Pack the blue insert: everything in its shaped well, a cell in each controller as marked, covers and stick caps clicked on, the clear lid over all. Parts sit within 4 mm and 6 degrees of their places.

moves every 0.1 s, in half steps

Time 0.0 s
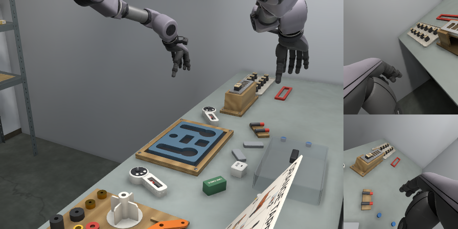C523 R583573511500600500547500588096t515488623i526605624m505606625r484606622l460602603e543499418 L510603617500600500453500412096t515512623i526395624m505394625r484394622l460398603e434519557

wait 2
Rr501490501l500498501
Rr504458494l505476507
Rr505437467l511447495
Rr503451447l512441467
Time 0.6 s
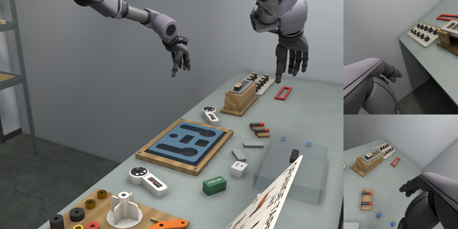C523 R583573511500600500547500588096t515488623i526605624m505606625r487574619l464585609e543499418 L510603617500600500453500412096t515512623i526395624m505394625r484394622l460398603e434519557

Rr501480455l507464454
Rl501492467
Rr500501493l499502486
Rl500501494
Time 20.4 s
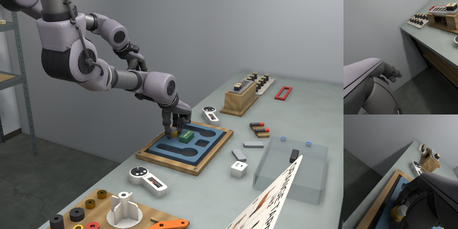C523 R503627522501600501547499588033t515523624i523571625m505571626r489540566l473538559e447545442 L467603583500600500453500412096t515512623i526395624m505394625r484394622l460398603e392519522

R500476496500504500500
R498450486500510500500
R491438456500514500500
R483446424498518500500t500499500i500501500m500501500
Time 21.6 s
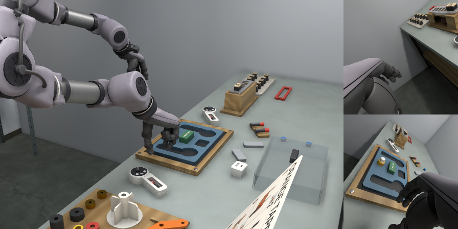C523 R493614470500600500574500567043t515518624i523575625m505575626r489540566l473538559e430535393 L467603583500600500453500412096t515512623i526395624m505394625r484394622l460398603e392519522

R483518410500516500500
R487530442500510500500
R492524474500506502500
R498512490
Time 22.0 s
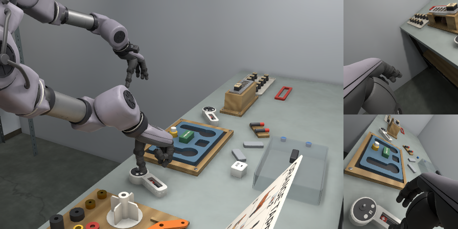C523 R490618456501600500579499561043t515518624i523575625m505575626r489540566l473538559e429530384 L467603583500600500453500412096t515512623i526395624m505394625r484394622l460398603e392519522

hold
hold
R494514508
R490528516
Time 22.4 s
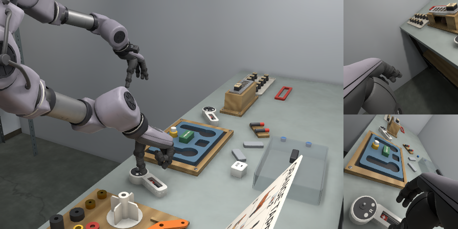C523 R490620456500600500580500560043t515518624i523575625m505575626r489540566l473538559e429531385 L468603583500600500453500412096t515512623i526395624m505394625r484394622l460398603e392519522

R490540518500502500500
R494544510t500503500i500498500m500497500
R498540502t500507500i500495500m500494500
R498530500t500509500i499492500m500491500
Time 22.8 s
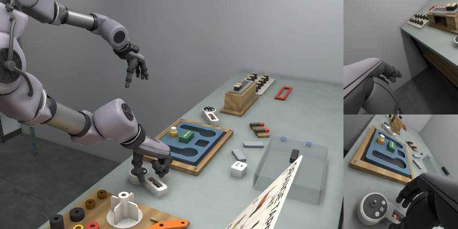C523 R488628459500600500580500560037t515521625i523573625m505572626r489540566l473538559e429534391 L467603583500600500453500412096t515512623i526395624m505394625r484394622l460398603e392519522

R500514500t500511500i499490500m500490500
Ri499489500
Rt501506498i500498499m500497498
Rt502519494i500494497m500492496r500500498l500500498
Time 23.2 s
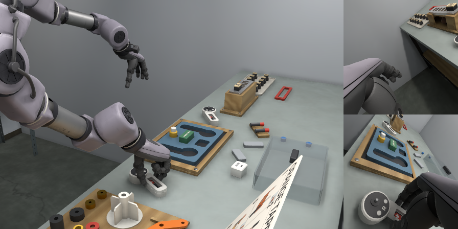C523 R488630459500600500580500560028t515524625i522567626m505567626r489540566l473538559e429534392 L468603583500600500453500412096t515512623i526395624m505394625r484394622l460398603e392519522

R498500498500498500500t503530489i499488496m500487494r500500497
R500482500500488498500t503531488i499485495m500485493r500500497l500500497
R502460500500474498500t503531488i499484495m500483493r500500497
R504436498500460500500t503530489r500500497l500500498
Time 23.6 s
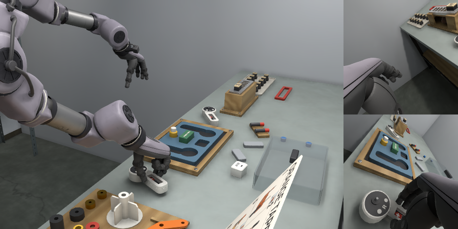C523 R488626459501600500575499566026t515527624i522568625m505567625r489540562l473538556e429533389 L467603583500600500453500412096t515512623i526395624m505394625r484394622l460398603e392519522

R502422498500452500500r500500497l500500498
R500424500500452500500r500501497l500500498
R498436502500458500500
R498464502500476500500r500501498l500501498
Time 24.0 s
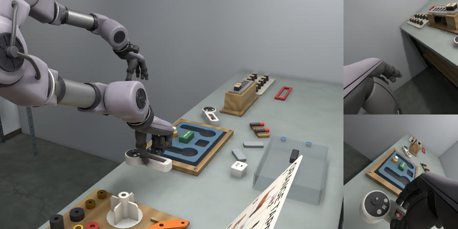C523 R488611459501600500550499587026t515526624i522568625m505567625r488541558l473538554e435526378 L468603583500600500453500412096t515512623i526395624m505394625r484394622l460398603e392519522

hold
Rr500501498l500501498
R502500500500500502500
R502500500
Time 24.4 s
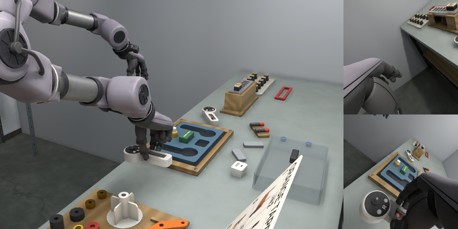C523 R488610459500600500546500589026t515526624i522568625m505567625r488542556l473539552e437525377 L467603583500600500453500412096t515512623i526395624m505394625r484394622l460398603e392519522

Rr500501499l500501499
hold
hold
B503498503
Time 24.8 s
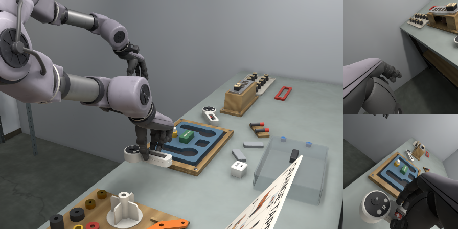C523 R488610459500600500546500589026t515526624i522568625m505567625r488543555l472540551e437525377 L467603583500600500453500412096t515512623i526395624m505394625r484394622l460398603e392519522

B511494511
B522489522
B534483534
B544478545
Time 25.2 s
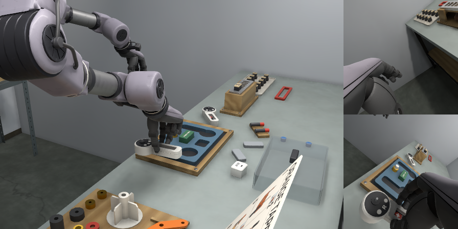C523 R496610472500600500540500592026t515526624i522568625m505567625r488543555l472540551e448525385 L466603595500600500460500408096t515512623i526395624m505394625r484394622l460398603e395519527

B552474553
B556473557
B561471561
B559472560
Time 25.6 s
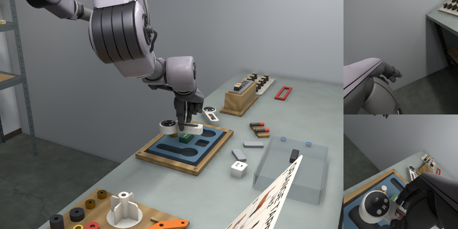C523 R512610507500600500524500597026t515526624i522568625m505567625r488543555l472540551e478525411 L463603623500600500476500403096t515512623i526395624m505394625r484394622l460398603e402520543

B556473557
B552475553
B545478545
B534483535
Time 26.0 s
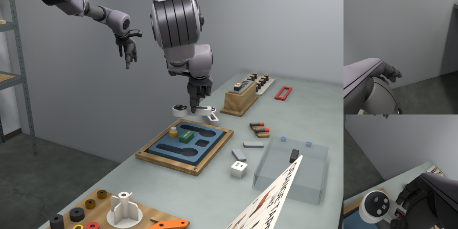C523 R520610536500600500511500599026t515526624i522568625m505567625r488543555l472540551e502525441 L456603644500600500489500401096t515512623i526395624m505394625r484394622l460398603e407519560

B523488524
B511494512
hold
hold
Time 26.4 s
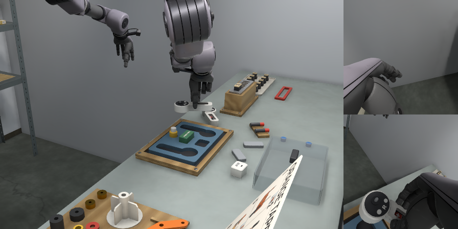C523 R522610546500600500506500600026t515526624i522568625m505567625r488543555l472540551e509525450 L452603651500600500493500400096t515512623i526395624m505394625r484394622l460398603e408519565

hold
hold
hold
hold
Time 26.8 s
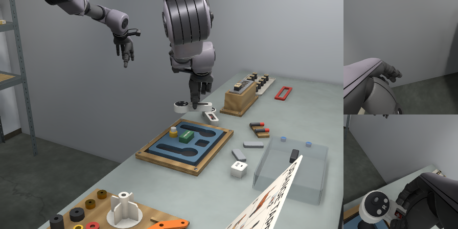C523 R522610545500600500506500600026t515526624i522568625m505567625r488543555l472540551e508525450 L452603650500600500493500400096t515512623i526395624m505394625r484394622l460398603e408519564

R498492492500486500500
R494486482500468500500
R490484468500450500500
R485488460500440500500
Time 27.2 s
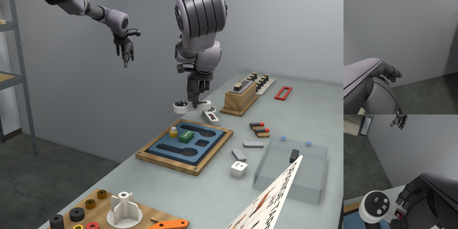C523 R520608541500600500481500598026t515526624i522568625m505567625r488543555l472540551e515521448 L452603651500600500493500400096t515512623i526395624m505394625r484394622l460398603e408519564

R483492454500434500500
R483494452500432502500
R483496452500430502500
R483496452500430502500
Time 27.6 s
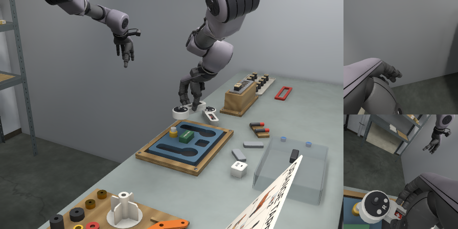C523 R516607531500600501437500578026t515526624i522568625m505567625r488543555l472540551e531512447 L452603651500600500493500400096t515512623i526395624m505394625r484394622l460398603e408519564

R481498452498432502500
R481498452498432500500
R481500452500430500500
R483500452500430502500
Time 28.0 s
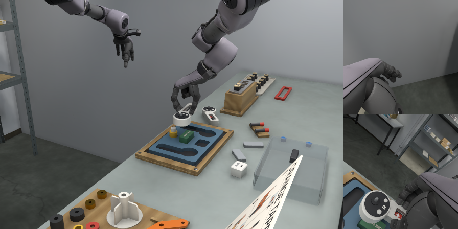C523 R512607521500600501408500539026t515526624i522568625m505567625r488543555l472540551e538508450 L452603651500600500493500400096t515512623i526395624m505394625r484394622l460398603e408519564

R485502452498432502500
R483504452498432500500
R481508452498432500500
R481510452498430500500
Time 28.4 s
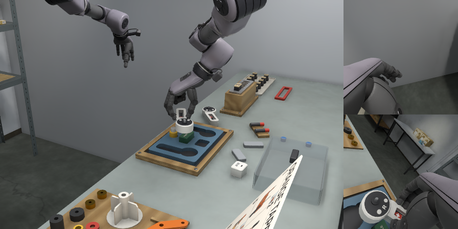C523 R509608511500600501400500492026t515526624i522568625m505567625r488543555l472540551e535512451 L452603650500600500493500400096t515512623i526395624m505394625r484394622l460398603e408519564

R485514456498430500500
R485520456498432498500
R485528460498432498500
R485534464498430498500
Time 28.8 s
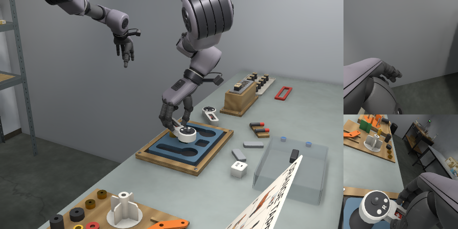C523 R505612502500600501416500445026t515526624i522568625m505567625r488543555l472540551e519522450 L452603650500600500493500400096t515512623i526395624m505394625r484394622l460398603e408519564

R488540472498432498500
R492542480498436498500
R494538488498444498500
R496530494498456498500
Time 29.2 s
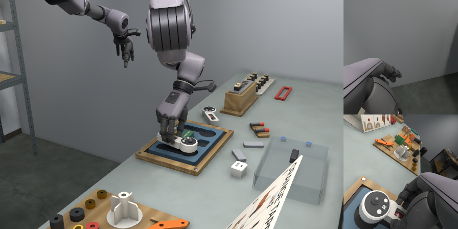C523 R504620499499600501446500416026t515526624i522568625m505567625r488543555l472540551e499531455 L452603651500600500493500400096t515512623i526395624m505394625r484394622l460398603e408519564

R498518498498474498500
hold
hold
hold
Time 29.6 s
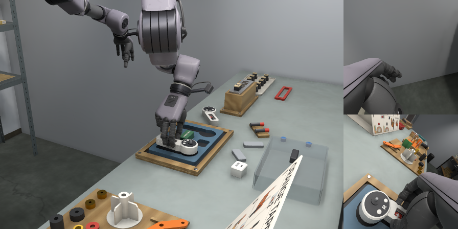C523 R504622498500600500453500412026t515526624i522568625m505567625r488543555l472540551e494533457 L452603651500600500493500400096t515512623i526395624m505394625r484394622l460398603e408519564

Rt502531488i499484495m500484494
hold
R500500498
hold
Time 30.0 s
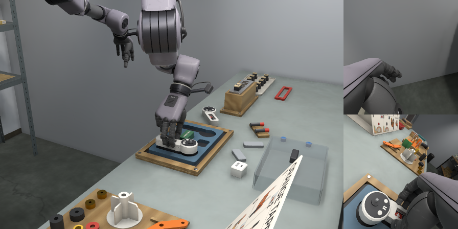C523 R504622498500600500453500412026t513527624i522568625m505568626r488543555l472540551e494533457 L452603651500600500493500400096t515512623i526395624m505394625r484394622l460398603e408519564

R498500498
hold
Rt505530488
hold
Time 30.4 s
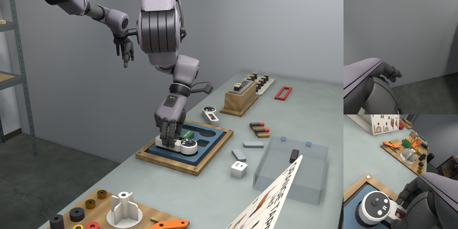C523 R504622498500600500453500412026t514527624i522568625m505568626r488543555l472540551e494533457 L452603651500600500493500400096t515512623i526395624m505394625r484394622l460398603e408519564

R502502500
R504506502500502498500
R506508504500504498500
R504510504
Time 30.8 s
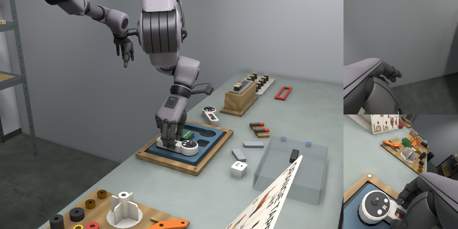C523 R504623499501600500451500413026t514527624i522568625m505568626r488543555l472540551e494533458 L452603651500600500493500400096t515512623i526395624m505394625r484394622l460398603e408519564

R500510500
R498510498
R500512500
R502512500
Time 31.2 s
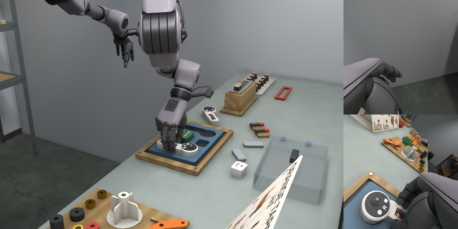C523 R504626498501600500451500413026t514527624i522568625m505568626r488543555l472540551e494534459 L452603651500600500493500400096t515512623i526395624m505394625r484394622l460398603e408519564

R500510500t502519495i499490498m500490497
Rt500503500i500498500m500498500
Rt500499500i500501500m500501500
hold
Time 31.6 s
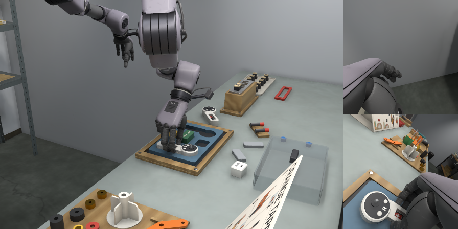C523 R504627499501600500451500413029t514524625i522568626m505568626r488543555l472540551e494534460 L452603651500600500493500400096t515512623i526395624m505394625r484394622l460398603e408519564

Rt501501499i500501500m500501500
Rt500500499i500501500m500501500
R500500500t500497500i500504500m500505500
Rt501494500i501506500m500508500r500498504l500499503
Rm500507500r500499505l500499504
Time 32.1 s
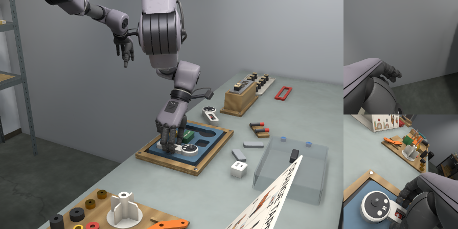C523 R504627499501600500451500413040t515520624i523574626m505575625r488542558l473539552e494534460 L452603651500600500493500400096t515512623i526395624m505394625r484394622l460398603e408519564

Rt501498501i500501500m500505500r500499505l500499505
Rr500499506l500499505
Rt500501500m500501500l500499504
Rm500499500r500499504l500499503
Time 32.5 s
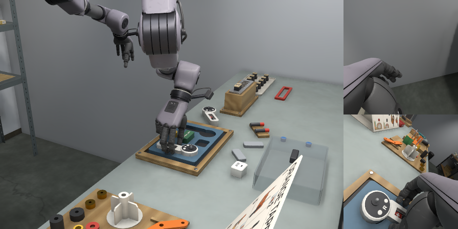C523 R504627499501600500451500413042t515519625i523574625m505578625r489541564l473538558e494534460 L452603651500600500493500400096t515512623i526395624m505394625r484394622l460398603e408519564

Rm500498500
Rm500497500
R502492500
R504470498500502500500
R518450490
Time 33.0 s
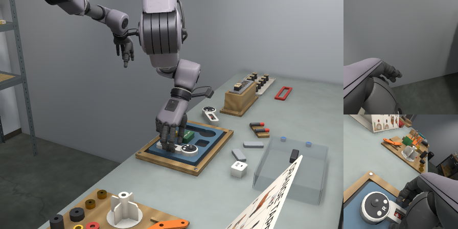C523 R505624498501600500451500413040t515519624i523574625m505575625r489540566l473537559e495533458 L452603651500600500493500400096t515512623i526395624m505394625r484394622l460398603e408519564

R544442477500504500500
R573452465500504502500t500497500i500503500m500503500
R593472455500504502500t500494500i501507500m500506500
R601492450500504500500t500493500i501507500m500507500
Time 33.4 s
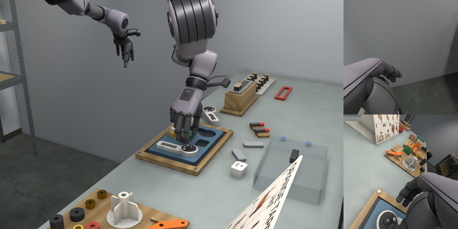C523 R518615492500600500449500414046t515516624i523577626m505578625r489540566l473537559e515523450 L452603651500600500493500400096t515512623i526395624m505394625r484394622l460398603e408519564

R599500450500506500500
R601500450
R599502452500504502500
R587508455500504502500
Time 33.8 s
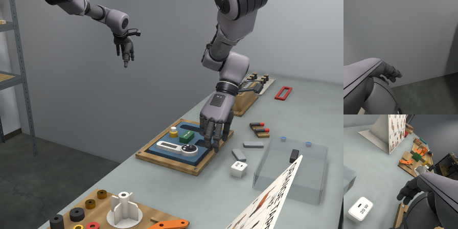C523 R538615482500600500446500416055t515512624i524581625m505582625r489540566l473537559e538509451 L452603651500600500493500400096t515512623i526395624m505394625r484394622l460398603e408519564

R565516467
R540520479500502500500
hold
R504504498
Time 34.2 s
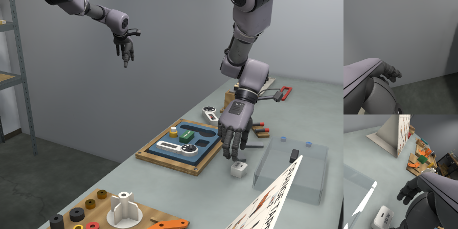C523 R548618477500600500444500417055t515512624i524581625m505582625r489540566l473537559e543507453 L452603651500600500493500400096t515512623i526395624m505394625r484394622l460398603e408519564

hold
hold
R508514496
R516528492
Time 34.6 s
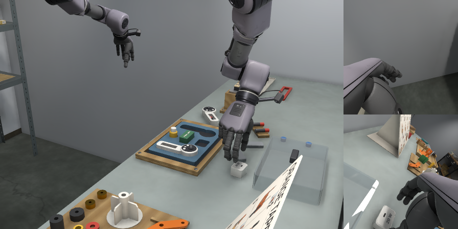C523 R549620476500600500444499417055t515512624i524581625m505582625r489540566l473537559e542508453 L452603651500600500493500400096t515512623i526395624m505394625r484394622l460398603e408519564

R514540494
R506544498t500503500i500498500m500498500
R502538500t500507500i500495500m500495500
R500528498t500510500i499492500m500491500
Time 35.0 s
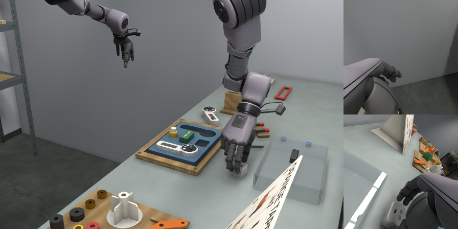C523 R550628476499600500444499417047t515516624i523578626m505578625r489540566l473537559e536516457 L452603651500600500493500400096t515512623i526395624m505394625r484394622l460398603e408519564

R500514498t500511500i499490500m500490500
Rt500510500i499489500m500489500
Rt500503499i500498499m500498499
R500502502t501512497i500496498m500496497r500500498l500501498
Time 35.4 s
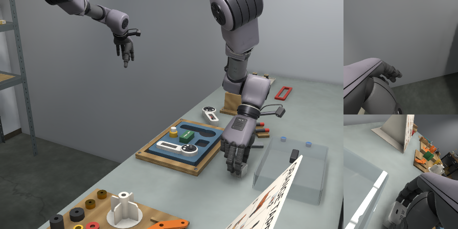C523 R550629475500600500444499417041t515518625i523574626m505574626r489540566l473537559e535517457 L452603650500600500493500400096t515512623i526395624m505394625r484394622l460398603e408519564

R500498504t502522495i499492498m500493497r500500497l500500497
R494478508m500491497r500500497
R488456518500496500500t502521495i499488498m500489497r500500497l500500498
R471450544500494500500r500500497l500500498
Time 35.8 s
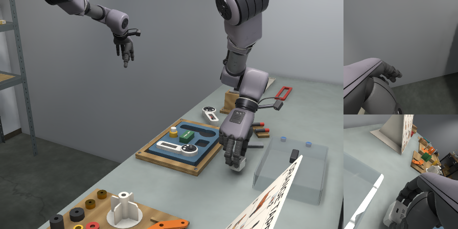C523 R549623478500600500446500416039t515521624i523574625m505574625r489540562l473538556e537514456 L452603650500600500493500400096t515512623i526395624m505394625r484394622l460398603e408519564

R451458569500494500500r500500497l500500498
R437472587500494500500r500501497l500500498
R435488593500492500500
R433500597500492502500t502521495r500501498l500501498
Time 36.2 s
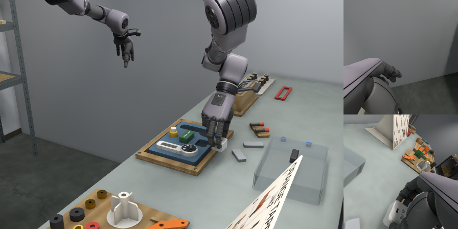C523 R536618496500600500450500413039t515520624i523574625m505574625r488541558l473538554e532520457 L452603650500600500493500400096t515512623i526395624m505394625r484394622l460398603e408519564

R437506591500494502500
R451512569500494500500r500501498l500501498
R465516547
R482514526
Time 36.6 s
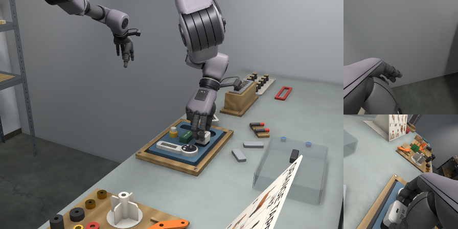C523 R527621509500600500453499412039t515520624i523574625m505574625r488542556l473539552e518533466 L452603651500600500493500400096t515512623i526395624m505394625r484394622l460398603e408519564

Rr500501499l500501499
R502500500
hold
hold
R502504500
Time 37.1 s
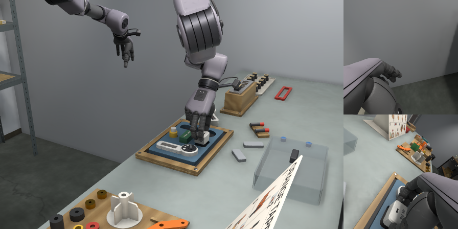C523 R526621510500600500453500412039t515520624i523574625m505574625r488543555l472540551e517534468 L452603651500600500493500400096t515512623i526395624m505394625r484394622l460398603e408519564

R502510500500498498500
R502512500
R500512500
R502510498
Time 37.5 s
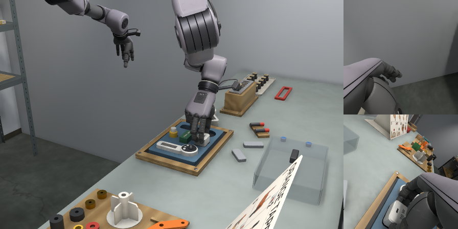C523 R527624510501600499454500411039t515520624i523574625m505574625r488543555l472540551e515535469 L452603651500600500493500400096t515512623i526395624m505394625r484394622l460398603e408519564

R500512500
R500512500
R500512500t502516497i499491499m500492498
Rt500505499i500497499m500497499
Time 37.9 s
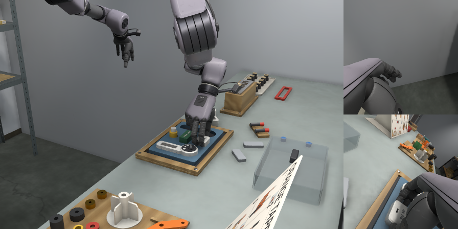C523 R527626510501600500454500411039t515520624i523574625m505574625r488543555l472540551e514535470 L452603651500600500493500400096t515512623i526395624m505394625r484394622l460398603e408519564

Rt500499500i500501500m500501500
hold
Ri500501500m500501500
Rt500499500i500501500m500501500
Rt500498500i500503500m500503500
Rt500496500i500504500m500504500
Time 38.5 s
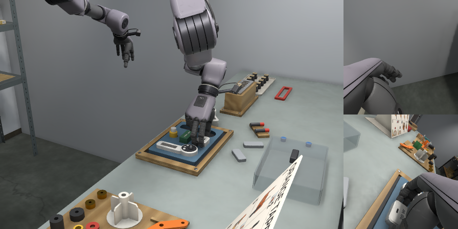C523 R527626510501600500454500411045t515517624i523577626m505577625r488543555l472540551e514536470 L452603651500600500493500400096t515512623i526395624m505394625r484394622l460398603e408519564

Rm500503500r500499502l500499501
Rm500501500r500499505l500499504
Rr500499505l501498505
Rr500499505l500499504
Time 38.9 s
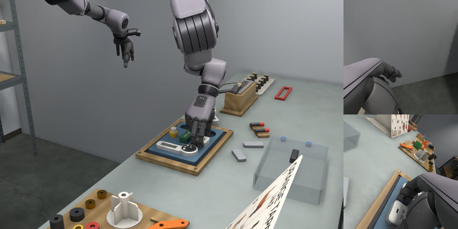C523 R527626510501600500454500411051t515514624i523580625m505580625r488542560l473538554e514536470 L452603651500600500493500400096t515512623i526395624m505394625r484394622l460398603e408519564

Rr500499503
Rl500500501
Rr500499502l500500502
R500496502498502500500r500499503l500500503
